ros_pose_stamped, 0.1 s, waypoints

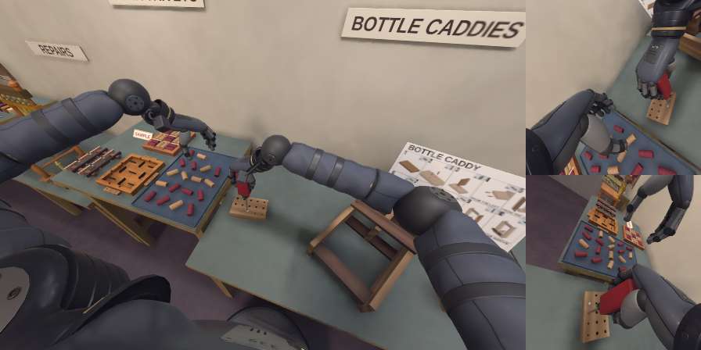R 452 221 216, -5 4 -100, 31 95 3, 32, tips -6 22 121, 22 66 124, 6 72 125, -12 76 122, -27 68 109. L 471 363 313, 0 0 -100, -88 48 0, 60, tips 15 -9 124, 21 -84 125, 4 -85 125, -13 -85 122, -28 -87 109. Base. Head 20 47. Camera 126 28 672, 64 23 -73, 34 -94 0
right_pose: {position: {x: 0.4525, y: 0.2209, z: 0.2164}, orientation: {x: -0.157, y: -0.987, z: -0.017, w: 0.028}}
right_gripper: {position: 0.0319}
right_thumb: {thumb_x: -0.0057, thumb_y: 0.0220, thumb_z: 0.1213}
right_index: {index_x: 0.0222, index_y: 0.0656, index_z: 0.1241}
right_middle: {middle_x: 0.0059, middle_y: 0.0723, middle_z: 0.1251}
right_ring: {ring_x: -0.0122, ring_y: 0.0761, ring_z: 0.1222}
right_little: {little_x: -0.0274, little_y: 0.0683, little_z: 0.1094}
left_pose: {position: {x: 0.4709, y: 0.3629, z: 0.3134}, orientation: {x: 0.512, y: -0.859, z: 0.000, w: 0.001}}
left_gripper: {position: 0.0605}
left_thumb: {thumb_x: 0.0149, thumb_y: -0.0089, thumb_z: 0.1244}
left_index: {index_x: 0.0211, index_y: -0.0841, index_z: 0.1253}
left_middle: {middle_x: 0.0040, middle_y: -0.0846, middle_z: 0.1252}
left_ring: {ring_x: -0.0130, ring_y: -0.0853, ring_z: 0.1220}
left_little: {little_x: -0.0280, little_y: -0.0872, little_z: 0.1091}
base: {forward: 0.0000, left: 0.0000, turn_left: 0.000}
head: {pan: 0.346, tilt: 0.820}

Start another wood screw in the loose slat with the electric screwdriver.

right_pose: {position: {x: 0.4524, y: 0.2206, z: 0.2174}, orientation: {x: -0.156, y: -0.987, z: -0.021, w: 0.026}}
right_gripper: {position: 0.0170}
right_thumb: {thumb_x: 0.0071, thumb_y: 0.0548, thumb_z: 0.1134}
right_index: {index_x: 0.0207, index_y: 0.0484, index_z: 0.1182}
right_middle: {middle_x: 0.0055, middle_y: 0.0599, middle_z: 0.1202}
right_ring: {ring_x: -0.0118, ring_y: 0.0714, ring_z: 0.1214}
right_little: {little_x: -0.0273, little_y: 0.0688, little_z: 0.1094}
left_pose: {position: {x: 0.4696, y: 0.3628, z: 0.3143}, orientation: {x: 0.512, y: -0.859, z: 0.000, w: 0.001}}
left_gripper: {position: 0.0612}
left_thumb: {thumb_x: 0.0150, thumb_y: -0.0082, thumb_z: 0.1244}
left_index: {index_x: 0.0211, index_y: -0.0848, index_z: 0.1253}
left_middle: {middle_x: 0.0040, middle_y: -0.0845, middle_z: 0.1251}
left_ring: {ring_x: -0.0129, ring_y: -0.0855, ring_z: 0.1220}
left_little: {little_x: -0.0277, little_y: -0.0863, little_z: 0.1097}
head: {pan: 0.343, tilt: 0.820}
